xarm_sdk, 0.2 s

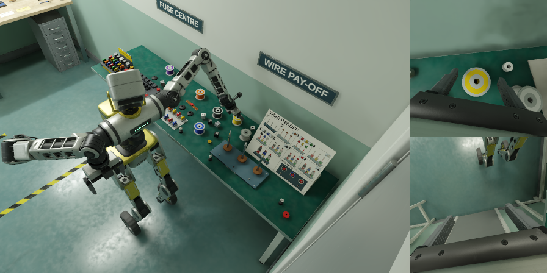R 297 -274 437, 0 0 -100, 0 100 0, 110. L 203 663 79, 19 54 -82, 94 -34 0, 84. Base. Camera 882 -409 1315, -43 48 -77, 71 71 4
right.set_servo_cartesian([296.5, -273.6, 436.7, 180.0, 0.1, 179.9])
right.set_gripper_position(850)
left.set_servo_cartesian([202.9, 662.7, 79.0, -179.8, -34.8, 69.7])
left.set_gripper_position(651)
base.move(0.0, 0.0, 0.0)

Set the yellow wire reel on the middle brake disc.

right.set_servo_cartesian([296.4, -273.7, 436.7, 180.0, 0.1, 179.9])
left.set_servo_cartesian([203.3, 662.0, 78.8, -179.7, -34.9, 69.8])
base.move(-0.1, 0.0, 0.0)
